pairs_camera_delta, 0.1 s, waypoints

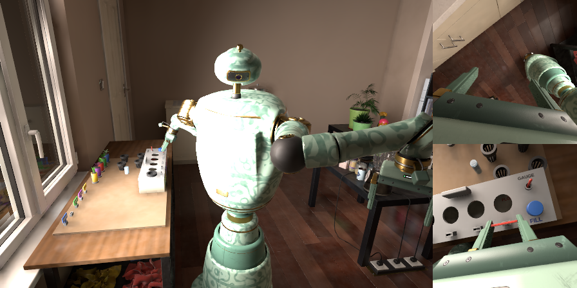R -351 27 1777, -49 84 23, -14 -34 93, 49. L 455 170 674, -1 94 33, -80 -21 56, 110. Base. Camera 772, 1 -94 -33

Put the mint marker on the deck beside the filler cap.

R: position x=+0 y=+5 z=+1 rotation rx=-0.4 ry=+0.1 rz=-0.2 grip=-5 | L: position x=+0 y=+0 z=+0 rotation rx=+0.0 ry=-0.1 rz=+0.2 | base forward=+0 left=+0 turn_left=+0.0
